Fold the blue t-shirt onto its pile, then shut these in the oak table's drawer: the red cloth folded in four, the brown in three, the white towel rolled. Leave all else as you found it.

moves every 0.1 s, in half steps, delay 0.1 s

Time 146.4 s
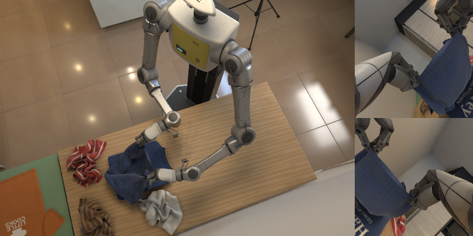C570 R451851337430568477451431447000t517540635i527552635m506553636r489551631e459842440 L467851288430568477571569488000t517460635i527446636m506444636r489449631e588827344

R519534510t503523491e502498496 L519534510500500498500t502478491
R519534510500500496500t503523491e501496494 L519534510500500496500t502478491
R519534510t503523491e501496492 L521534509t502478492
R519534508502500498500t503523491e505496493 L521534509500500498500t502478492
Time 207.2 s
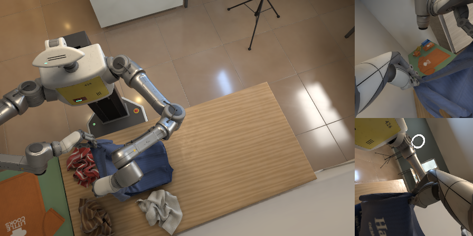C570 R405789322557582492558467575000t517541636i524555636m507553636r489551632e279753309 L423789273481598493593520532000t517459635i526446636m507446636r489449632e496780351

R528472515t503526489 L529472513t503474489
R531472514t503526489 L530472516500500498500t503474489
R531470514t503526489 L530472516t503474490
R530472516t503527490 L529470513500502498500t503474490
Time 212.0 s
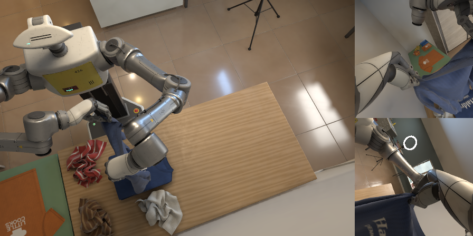C570 R435728332557582492558467575000t517541635i524555636m507553636r489551632e307698310 L452728283492600497594509532000t517459635i526446636m507446636r489449632e499727360

Rt503526489 Lt503474490e498490496
Rt503526489 L498498502t503474490
Rt503526489 Lt503474490
Rt503526489 Lt503474490
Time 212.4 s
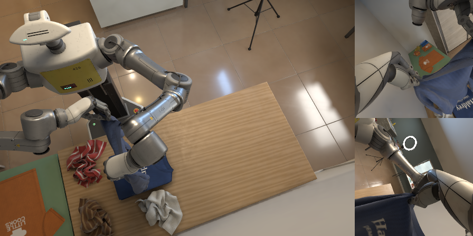C570 R435726332557582492558467575000t517541635i524555636m507553636r489551632e308695309 L452726284492600497594509532000t517459635i526446636m507446636r489449632e500724360

R496496503t503527490 Lt503474489
Rt503527490 Lt503474489
Rt503527490 Lt503474490
Rt503526489 Lt503474490
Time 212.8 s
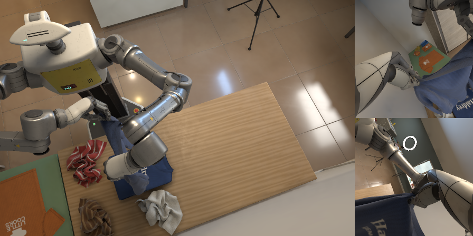C570 R434726332557582492558467575000t517541636i524555636m507553636r489551632e307695309 L452726283492600497594509532000t517459635i526446636m507446636r489449632e500724360

Rt503526489 Lt503474490
Rt503526489 Lt503474490
Rt503526489 Lt503474490
Rt503527490 Lt503474490
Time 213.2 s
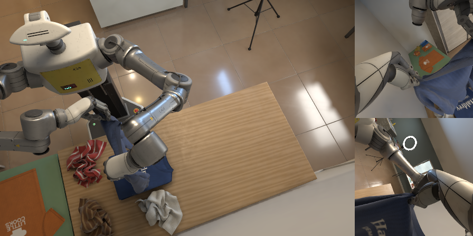C570 R434726332557582492558467575000t517541635i524555636m507553636r489551632e307695309 L452726283492600497594509532000t517459635i526446636m507446636r489449632e500724360

Rt503527490 Lt503474490
Rt503527490 Lt503474489
Rt503526489 Lt503474489
Rt503526489 Lt503474490
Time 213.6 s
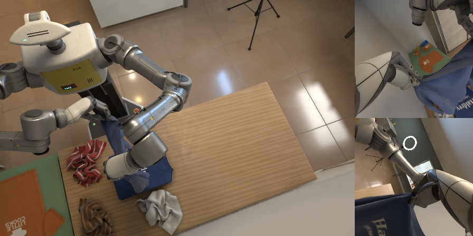C570 R434726332557582492558467575000t517541636i524555636m507553636r489551632e307695309 L452726283492600497594509532000t517459635i526446636m507446636r489449632e500724360

Rt503526489 Lt503474490
Rt503526489 Lt503474490 B500502500
Rt503527490 Lt503474490 B500506500
Rt503527490 Lt503474490 B501511500
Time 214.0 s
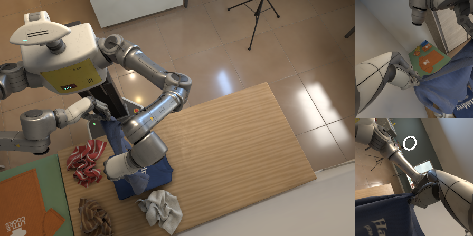C570 R435726332557582492558467575000t517541635i524554636m507553636r489551632e308695310 L452726283492600497594509532000t517459635i526446636m507446636r489449632e501724361

Rt503527490 Lt503474490 B501516500
Rt503526489 Lt503474489 B501520500
Rt503526489 Lt503474489 B501525500
Rt503526489 Lt503474490 B501530501
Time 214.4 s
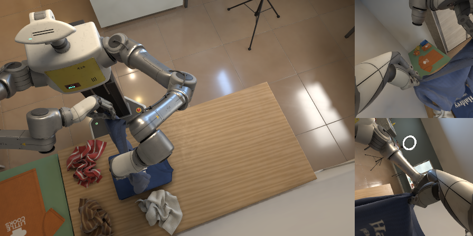C570 R440725334557582492558467574000t517541636i524555636m507553636r489551632e314695311 L457726285492600497594508532000t517459635i526446636m507446636r489449632e507724362

Rt503526489 Lt503474490 B502535501
Rt503527490 Lt503474490 B502539500
Rt503527490 Lt503474490 B502542500
Rt503527490 Lt503474490 B502546501
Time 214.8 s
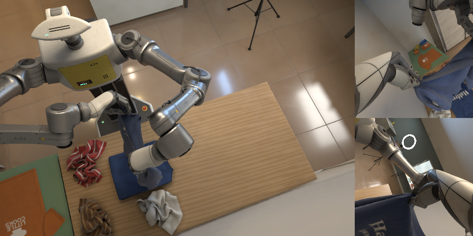C570 R455725338557582493558467575000t517541635i524555636m507553636r489551632e328695315 L472725290492600497594508532000t517459635i526446636m507446636r489449632e521724367

R502498504t503526489 Lt503474490 B502550501
Rt503526489 Lt503474490 B503553500
Rt503526489 Lt503474489 B503556500
Rt503526489 Lt503474489 B503559501
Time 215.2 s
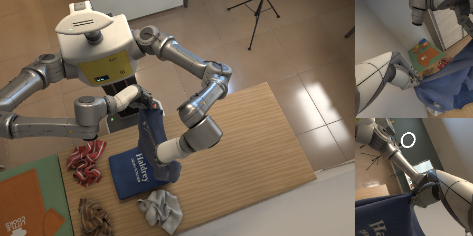C570 R476725344557582493558467575000t517541635i524555636m507553636r489551632e349695321 L493726296492600497594508532000t517459635i526446636m507446636r489449632e542724373

Rt503527490 Lt503474490 B503561501
Rt503527490 Lt503474490 B503563500
Rt503527490 Lt503474490 B503565500
Rt503526489 Lt503474490 B503567501
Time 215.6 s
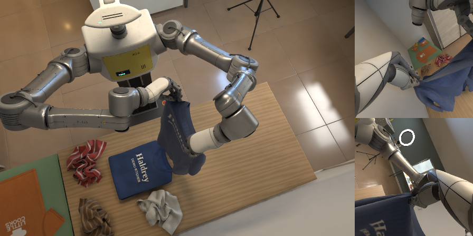C570 R502726352557582493557467575000t517541636i524555636m507553636r489551632e375695329 L520726303492600497594509532000t517459635i526446636m507446636r489449632e568724381

Rt503526489 Lt503474490 B503568501
Rt503526489 Lt503474490 B503568500
Rt503526489 Lt503474490 B503568501
Rt503527490 Lt503474489 B503568501
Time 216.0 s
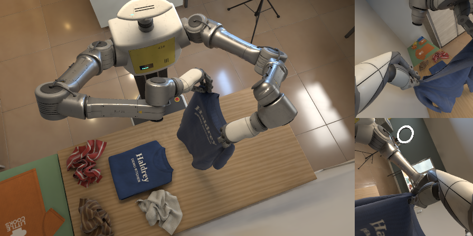C570 R535725362557582493557467575000t517541635i524555636m507553636r489551632e412695339 L552726313492600497594509533000t517459635i526446636m507446636r489449632e604724392

Rt503527490 Lt503474489 B504567500
Rt503527490 Lt503474490 B504567501
Rt503526489 Lt503474490 B503566501
Rt503526489 Lt503474490 B503564500
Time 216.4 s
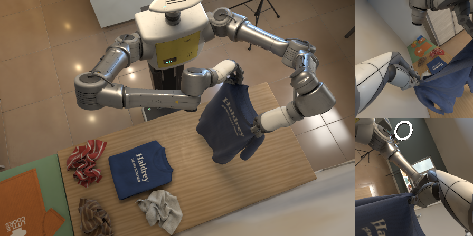C570 R560725370557582493557467575000t517541636i524555636m507553636r489551632e433695345 L578726321492600497594509533000t517459635i526446636m507446636r489449632e626724398

Rt503526489 Lt503474490 B503562501
Rt503526489 Lt503474490 B503560501
Rt503527490 Lt503474490 B503558500
Rt503527490 Lt503474490 B502555500
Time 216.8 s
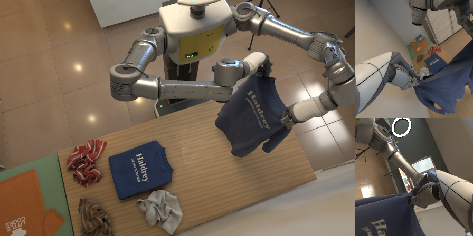C570 R587726378557582493557467575000t517541635i524555636m507553636r489551632e460695353 L605726329492600497594509533000t517459635i526446636m507446636r489449632e652724406

Rt503527490 Lt503474489 B502552501
Rt503526489 Lt503474489 B502548501
Rt503526489 Lt503474490 B502544500
Rt503526489 Lt503474490 B502541500
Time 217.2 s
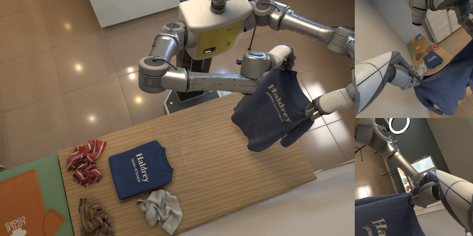C570 R610726385557582493557467575000t517541636i524555636m507553636r489551632e482695360 L627726336492600497594509533000t517459635i526446636m507446636r489449632e674724413

Rt503526489 Lt503474490 B502537500
Rt503527490 Lt503474490 B502533500
Rt503527490 Lt503474490 B502528500
Rt503527490 Lt503474490 B501523501
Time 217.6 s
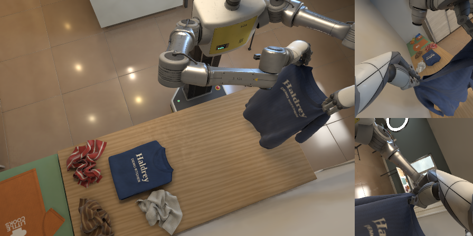C570 R625726389557582493557467575000t517541635i524555636m507553636r489551632e498695365 L643726341492600497594509533000t517459635i526446636m507446636r489449632e690724418

Rt503526489 Lt503474490 B501519501
Rt503526489 Lt503474489 B501514500
Rt503526489 Lt503474489 B500509500
Rt503526489 Lt503474490
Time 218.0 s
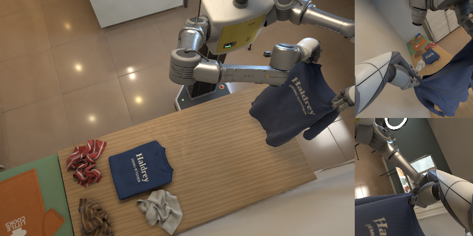C570 R634726392557582493557467575000t517541635i524555636m507553636r489551632e506695367 L652726343492600497594509533000t517459635i526446636m507446636r489449632e699724421

Rt503527490 Lt503474490
Rt503527490 Lt503474490
Rt503527490 Lt503474490
Rt503526489 Lt503474490
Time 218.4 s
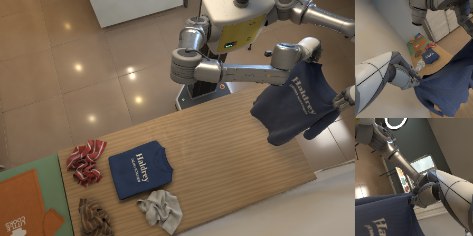C570 R634725392557582493557467575000t517541636i524555636m507553636r489551632e507695367 L652725344492600497594509533000t517459635i526446636m507446636r489449632e700724421

Rt503526489 Lt503474490
Rt503526489 Lt503474489
Rt503526489 Lt503474489
Rt503527490 Lt503474490
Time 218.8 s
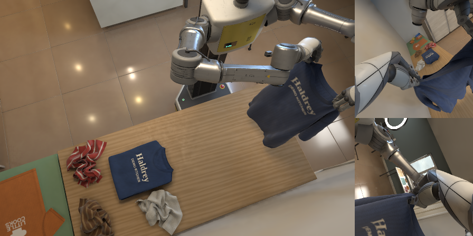C570 R634726392557582493557467575000t517541635i524555636m507553636r489551632e508695367 L652726344492600497594509533000t517459635i526446636m507446636r489449632e700724421

Rt503527490 Lt503474490
Rt503527490 Lt503474490
Rt503526489 Lt503474490
Rt503526489 Lt503474490
